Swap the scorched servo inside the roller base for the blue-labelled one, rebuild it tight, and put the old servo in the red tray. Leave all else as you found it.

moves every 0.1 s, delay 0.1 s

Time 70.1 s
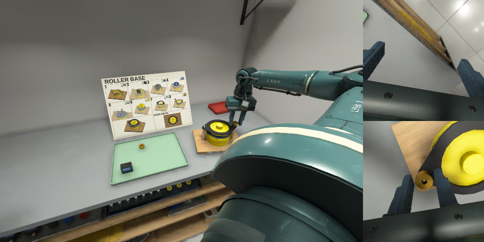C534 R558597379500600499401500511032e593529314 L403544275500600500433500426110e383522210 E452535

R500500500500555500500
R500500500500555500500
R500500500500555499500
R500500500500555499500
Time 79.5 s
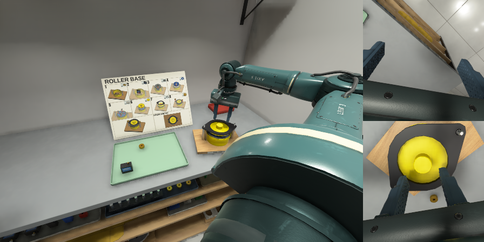C534 R541591379500600501410500544046e589534320 L403544275500600500433500426110e383522211 E452535

hold
hold
R499509499
R498518499
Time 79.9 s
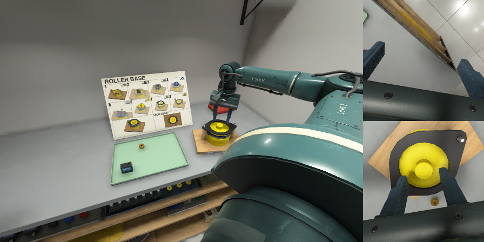C534 R541593378500600500410500544046e589534320 L403544275500600500433500426110e383522211 E452535

R499519499
R500514500
R500507500
R500503500
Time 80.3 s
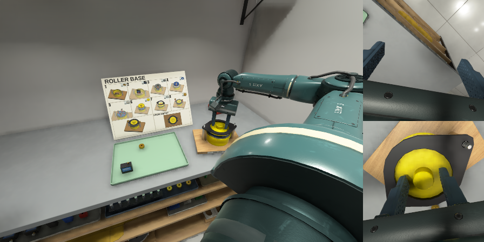C534 R541599378500600500410500544046e589534321 L403544275500600500433500426110e383522211 E452535

hold
R500500500499500500460
R500500500499500500460
R500500500500500500460
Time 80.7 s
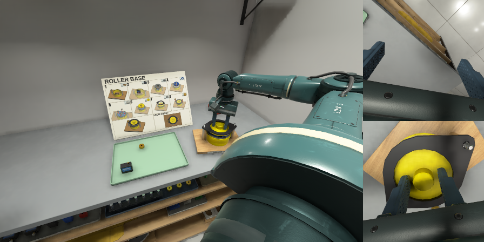C534 R540599378500600499410500544033e588535321 L403544275500600500433500426110e383522211 E452535

R500500500500500500467
hold
hold
hold
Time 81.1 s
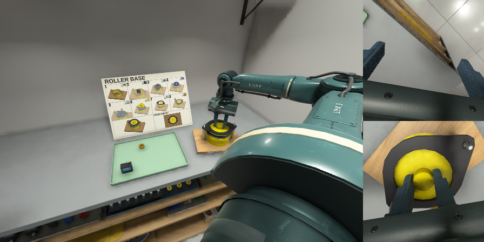C534 R540599378500600499410500544029e588535321 L403544275500600500433500426110e383522211 E452535

hold
R500494500
R500488500
R500481500
R500477500
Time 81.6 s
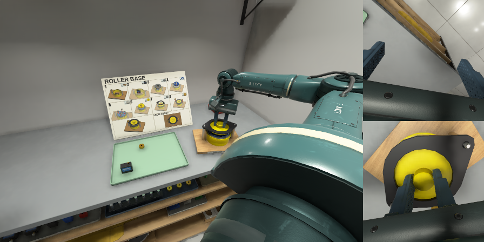C534 R541596378500600499410500544029e589534321 L403544275500600500433500426110e383522210 E452535

R498476499
R494478498
R487483495
R483488494
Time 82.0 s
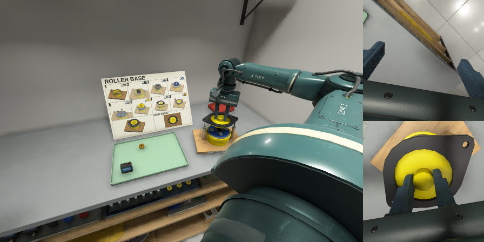C534 R539586378500600500410500545029e588535321 L403544275500600500433500426110e383522211 E452535

R485493494
R489496496
R494498498
R498499499
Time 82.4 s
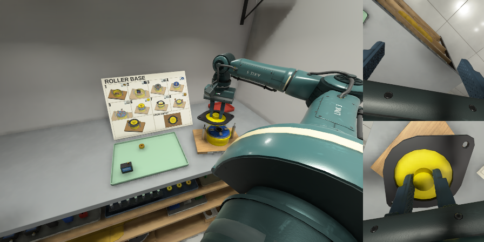C534 R533583375500600499410500544029e586536323 L403544275500600500433500426110e383522211 E452535

hold
R500500500
R499500500
R492500497
R484499493
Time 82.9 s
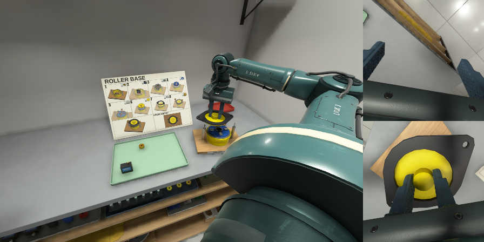C534 R532583375500600499410500545029e586536324 L403544275500600500433500426110e383522211 E452535

R474500489
R465502486
R458506483
R453510482
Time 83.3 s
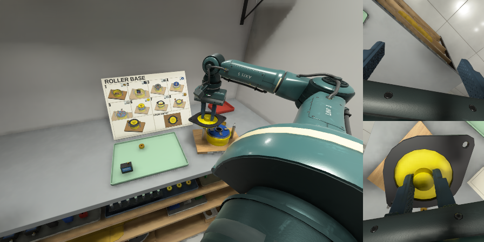C534 R522584371500600500410500545029e582538327 L403544275500600500433500426110e383522211 E452535

R451514481
R452518480
R455524481e471515516
R459529483
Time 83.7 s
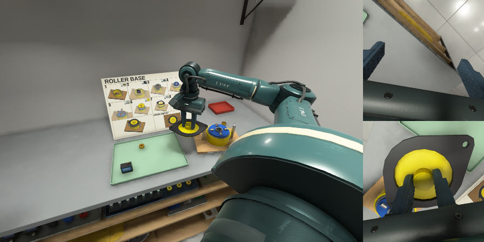C534 R499591362500600499410500545029e568547337 L403544275500600500433500426110e383522211 E452535

R465533486
R473536488
R483534493
R492529497
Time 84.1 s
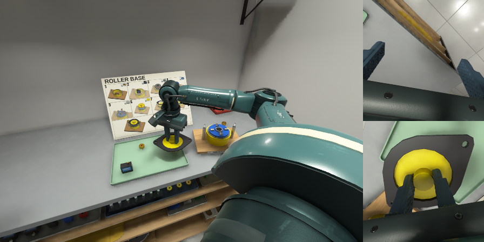C534 R485605356500600499410501544029e558554340 L403543275500600500433500426110e383522211 E452535

R497521498
R500513499
R500505500
hold
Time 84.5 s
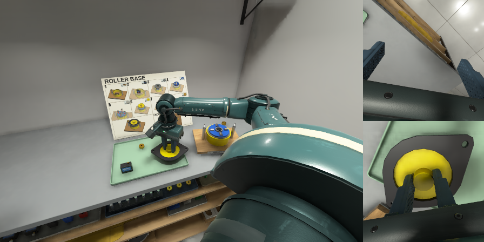C534 R484613356500600499410500544029e558556340 L403543275500600500433500426110e383522211 E452535

hold
R500501501500500500515
R500501500501500500510
R500501500
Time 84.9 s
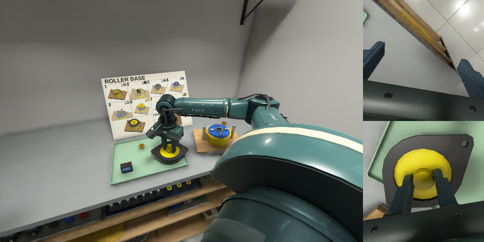C534 R484613356500600500410500545039e558556340 L403543275500600500433500426110e383522211 E452535

R500500500500500500500
hold
R500500500
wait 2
R501489500500500500508
